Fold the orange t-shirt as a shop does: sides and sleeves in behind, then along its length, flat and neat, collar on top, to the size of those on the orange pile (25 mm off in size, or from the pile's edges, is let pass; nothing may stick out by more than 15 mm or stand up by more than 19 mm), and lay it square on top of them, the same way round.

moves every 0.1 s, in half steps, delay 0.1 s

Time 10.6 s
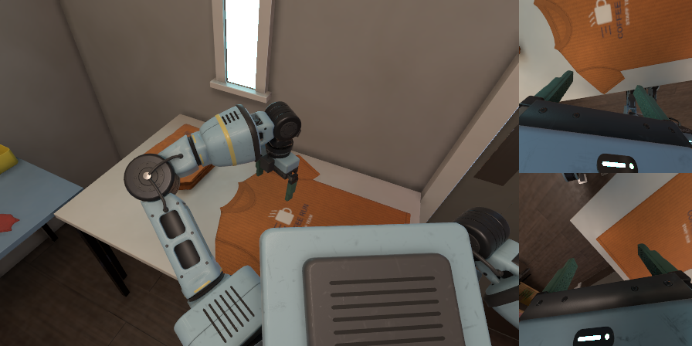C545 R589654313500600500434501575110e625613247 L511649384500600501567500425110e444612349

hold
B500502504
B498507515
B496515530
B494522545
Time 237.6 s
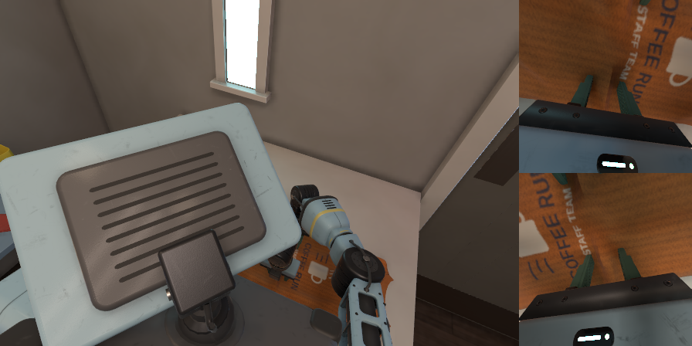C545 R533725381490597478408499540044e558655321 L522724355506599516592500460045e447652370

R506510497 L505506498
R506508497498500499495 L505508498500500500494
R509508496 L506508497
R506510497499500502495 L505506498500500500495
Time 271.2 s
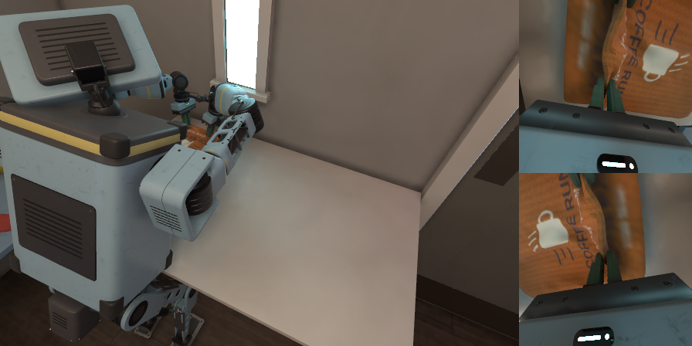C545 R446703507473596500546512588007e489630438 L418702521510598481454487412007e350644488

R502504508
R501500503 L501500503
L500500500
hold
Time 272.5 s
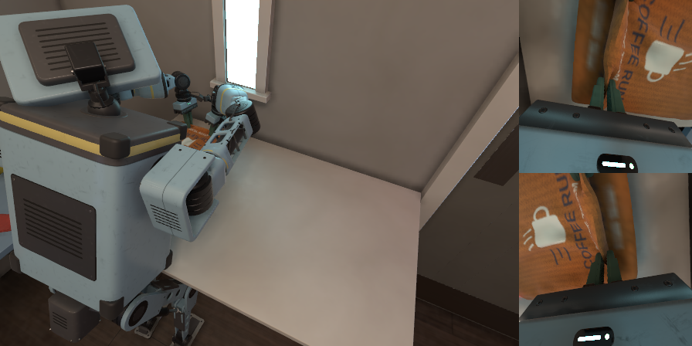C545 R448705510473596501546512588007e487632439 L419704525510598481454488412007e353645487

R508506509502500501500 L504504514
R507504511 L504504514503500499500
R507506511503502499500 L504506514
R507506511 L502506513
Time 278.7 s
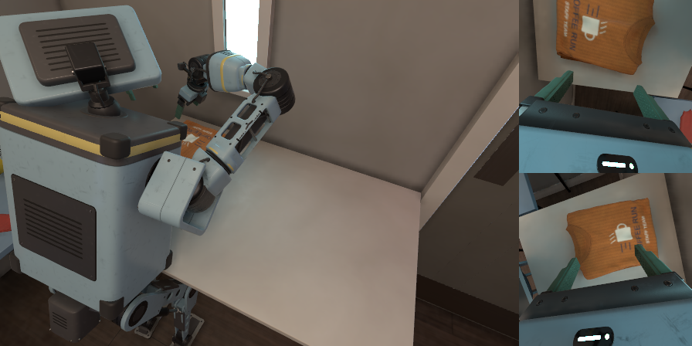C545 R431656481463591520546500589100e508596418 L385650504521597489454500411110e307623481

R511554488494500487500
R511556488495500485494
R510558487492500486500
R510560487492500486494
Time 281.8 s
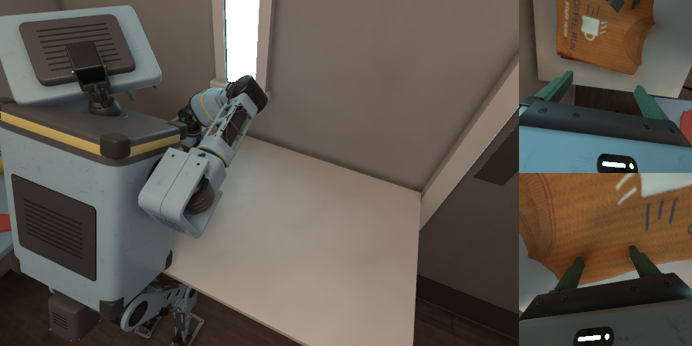C545 R437707472500600500545500589082e490610435 L385650504521597489454500411110e307623481

hold
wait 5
R500502500
hold
R500504500
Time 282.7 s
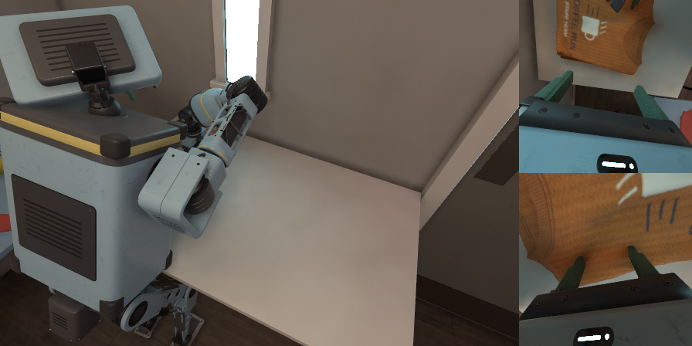C545 R437708472500600500545500589078e490610435 L385650504521597489454500411110e307623481

hold
hold
R499502502
R500504500
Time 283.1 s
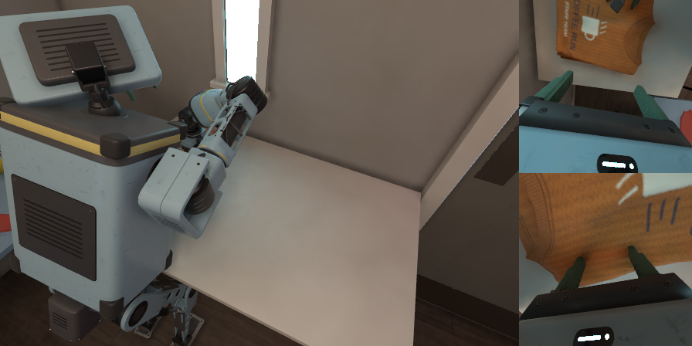C545 R437708472500600500545500589078e490610435 L385650504521597489454500411110e307623481

R500504500
hold
R500502500
hold
hold
R500502500
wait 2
R504502498
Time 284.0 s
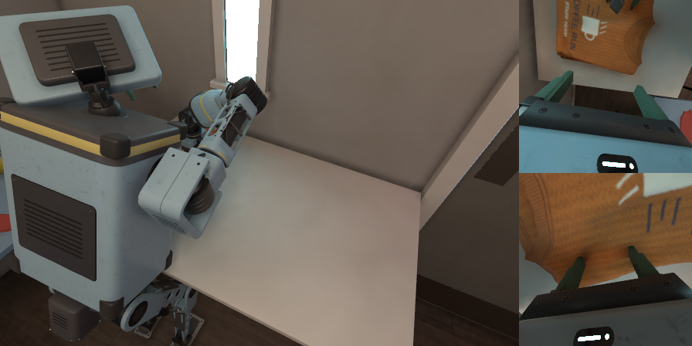C545 R437709472500600500545500589078e490611435 L385650504521597489454500411110e307623481

R506502497
R506502497
R506502497
R508502498
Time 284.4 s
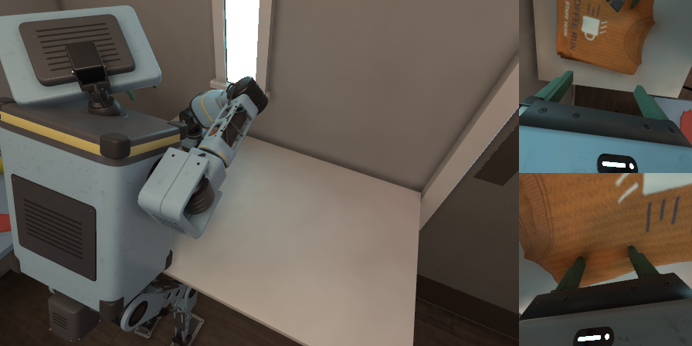C545 R437709472500600500545500589078e490611435 L385650504521597489454500411110e307623481

R509502496
R507502495
R506502497
R506502497
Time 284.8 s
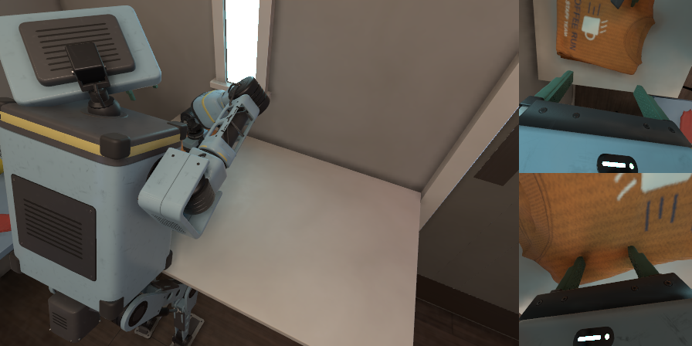C545 R439709471500600501545500589078e492610434 L385650504521597489454500411110e307623481

R506502497
hold
hold
R503502499
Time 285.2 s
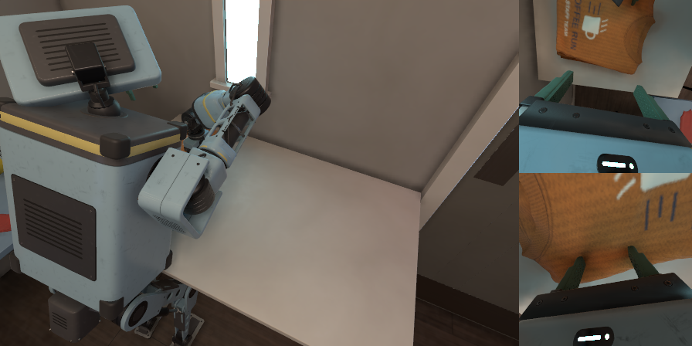C545 R440709470500600501545500589077e492610434 L385650504521597489454500411110e307623481

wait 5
R503502499
R505502498500498500500
R506502497500496500500
R506502497500494500500
R506502497498494499500
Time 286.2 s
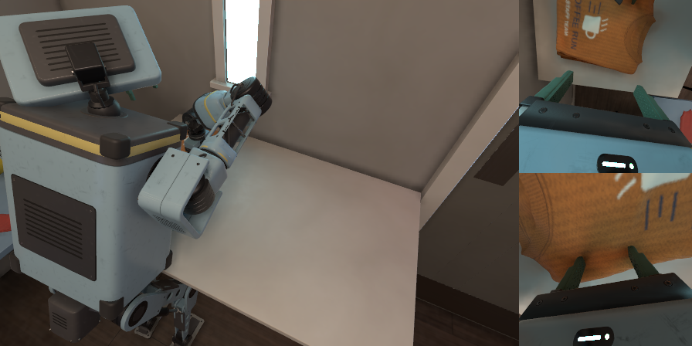C545 R440709470499600501544500590078e493610434 L385650504521597489454500411110e307623481

R506502497498496499500
R506502497500496500500
R506502497500494500500
R508502498
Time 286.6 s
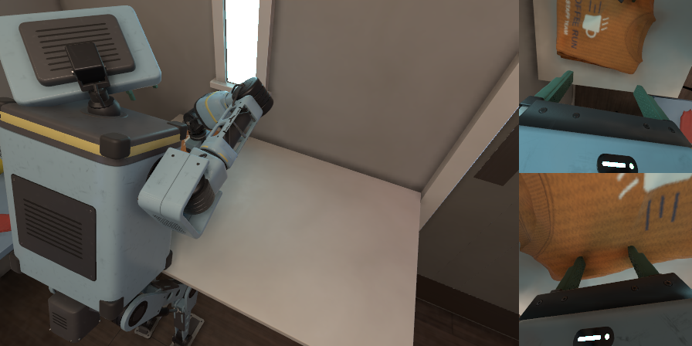C545 R441709469499600500540500592078e494610433 L385650504521597489454500411110e307623481

R508504498501496498500
R505504498501496498500
R503502499
R503502499
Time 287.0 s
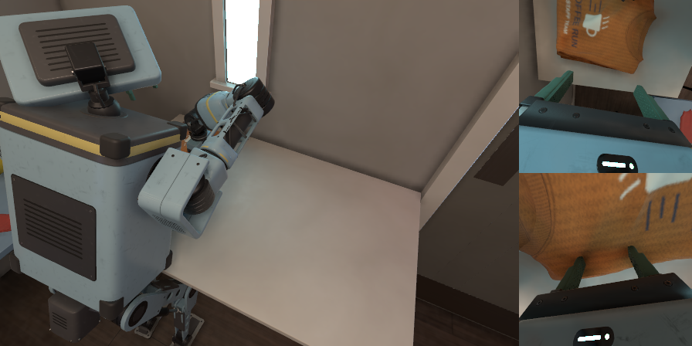C545 R442709469499600501538499593077e495610433 L385650504521597489454500411110e307623481

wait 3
L507508504500500500497
L511516509501500503500
L515526513502500504492
L519530515502500504486
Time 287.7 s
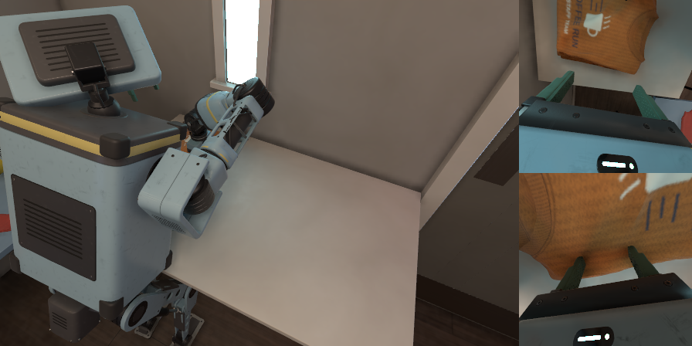C545 R442709469499600501538499593077e495610433 L386653505520597489454500411101e308624482

L523538516502498504500
L526544519502498504490
L528550520503500506500e526512510
L528556520503500506491e533510512
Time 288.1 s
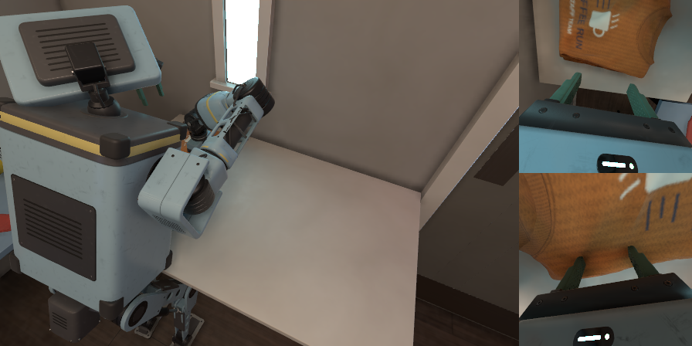C545 R442709469499600501538499593077e495610433 L391662509517598491455500411083e313627484

L529558521503500506500
L528558520503500506490
L524560518504500505500
L523558516504500505496
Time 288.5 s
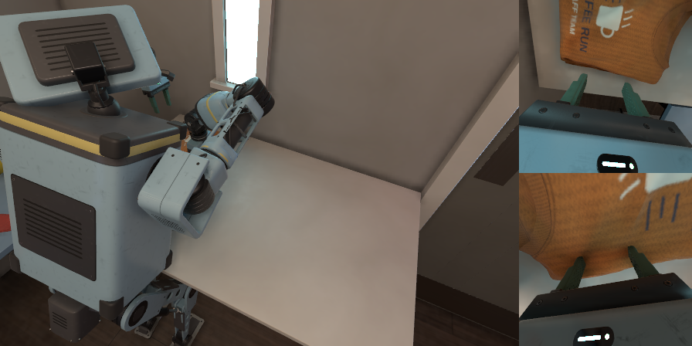C545 R442709469499600501538499593077e495610433 L397674514512599493454499411064e320630486

L523558513503500506500
L521560512505500507500
L520562514505500507500
L519562511506500506500e529518505
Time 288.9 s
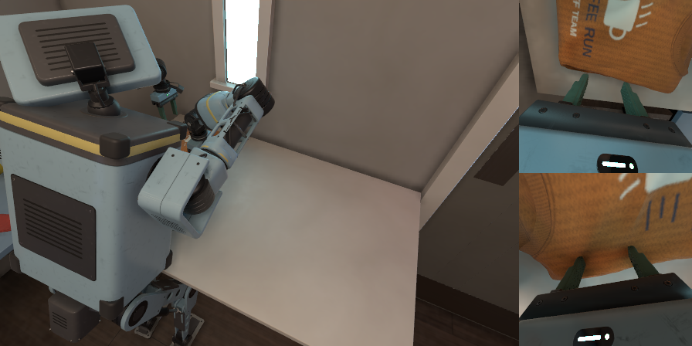C545 R442709469499600501538499593077e495610433 L402688517507600496454499411060e327635488

L516560509503498506500e526516503
L514552508503498506500
L512544507504500505500
L509542505502500504500
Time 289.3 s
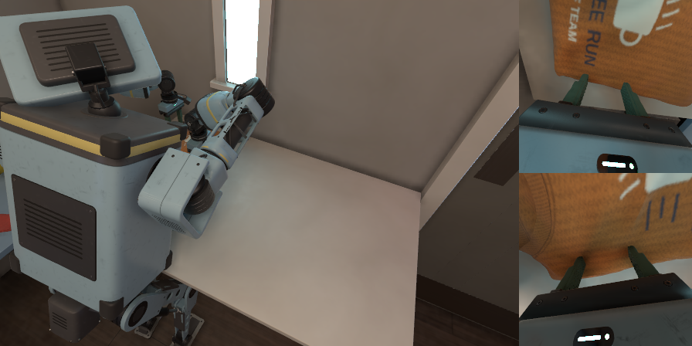C545 R442709469499600501538499593077e495610433 L405700519502600498455500411060e333639488

L508532502502500504500
L506524501
L504514500
hold
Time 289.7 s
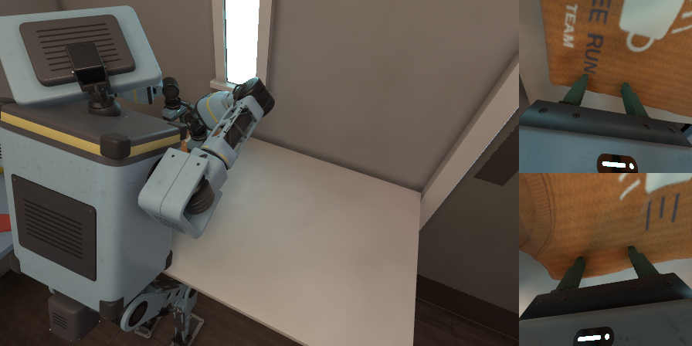C545 R442709469499600501538499593077e495610433 L407706519500600500455500411060e336643488

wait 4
L500502500
hold
L500504500
L500504500
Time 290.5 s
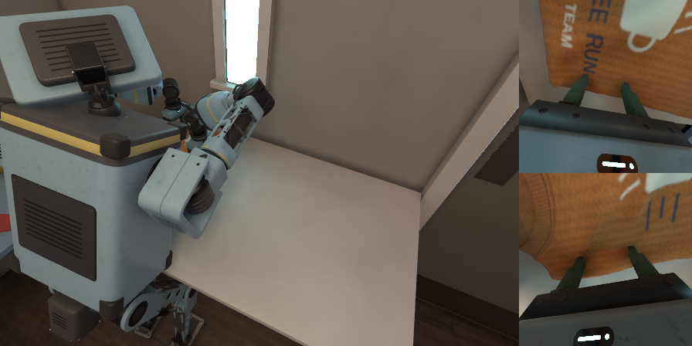C545 R442709469499600501538499593077e495610433 L407707519500600500455500411060e337643488

L500504500
hold
L500502500
L500504500
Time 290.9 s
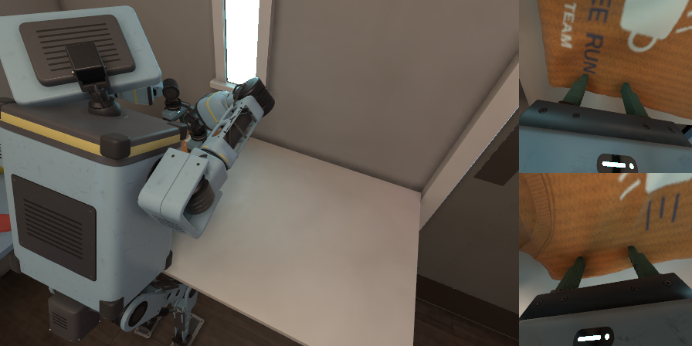C545 R442709469499600501538499593077e495610433 L406707519500600500455500411060e337644488

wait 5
L500502500
hold
L499504502
L496502502
L494502503
